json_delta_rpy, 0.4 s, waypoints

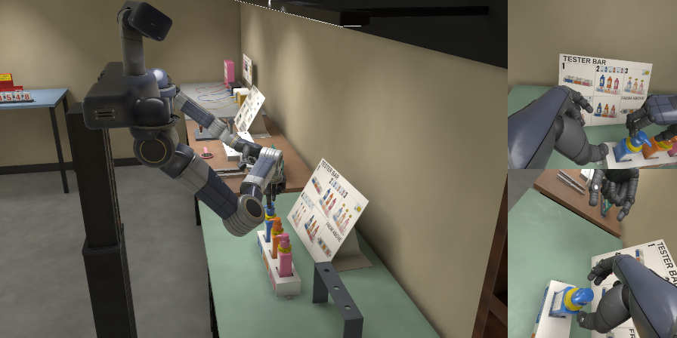R 455 112 1057, 1 -2 -100, 32 95 -1, 53, tips 15 13 124, 24 81 125, 6 80 126, -10 40 66, -21 39 60. L 443 267 1128, 13 -73 -67, -99 -17 0, 37, tips 15 -11 124, 15 -83 125, 6 -43 74, -10 -41 66, -22 -39 59. Base. Camera 126 -1352 1797, 17 91 -38, 98 -18 -1

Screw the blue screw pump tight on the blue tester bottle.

{"right": {"position": {"x": 2.2, "y": 0.1, "z": 0.5}, "rotation": {"roll": 0.2, "pitch": 0.7, "yaw": 46.3}, "thumb": {"thumb_x": 0.1, "thumb_y": 0.1, "thumb_z": 0.0}, "index": {"index_x": 0.0, "index_y": 0.2, "index_z": 0.0}, "middle": {"middle_x": 0.0, "middle_y": -0.1, "middle_z": 0.0}, "ring": {"ring_x": 0.0, "ring_y": 0.4, "ring_z": 0.2}, "little": {"little_x": 0.4, "little_y": -0.3, "little_z": 0.1}}, "left": {"position": {"x": -0.1, "y": 0.4, "z": -0.1}, "thumb": {"thumb_x": 0.0, "thumb_y": 0.3, "thumb_z": 0.0}, "index": {"index_x": 0.0, "index_y": -0.7, "index_z": 0.1}, "middle": {"middle_x": 0.0, "middle_y": 0.0, "middle_z": -0.8}, "ring": {"ring_x": 0.0, "ring_y": 0.0, "ring_z": -0.3}, "little": {"little_x": 0.2, "little_y": 0.0, "little_z": 0.1}}, "base": {"forward": 0.1, "left": 0.0, "turn_left": 0.0}}
